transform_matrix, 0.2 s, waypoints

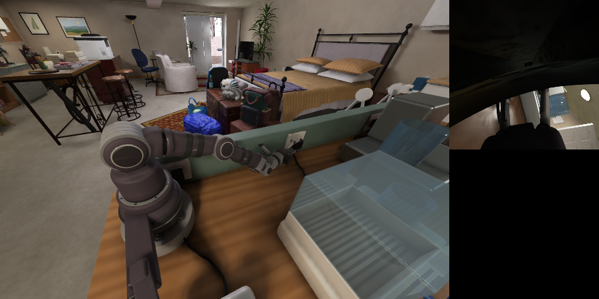R 510 13 65, 98 18 1, -1 -1 100, 39. Camera 43 -264 401, 39 70 -60, 87 -49 0
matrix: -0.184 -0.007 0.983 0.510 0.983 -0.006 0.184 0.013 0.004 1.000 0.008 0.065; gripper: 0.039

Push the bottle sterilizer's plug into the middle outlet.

matrix: -0.195 -0.007 0.981 0.511 0.981 -0.007 0.195 0.022 0.005 1.000 0.009 0.065; gripper: 0.001
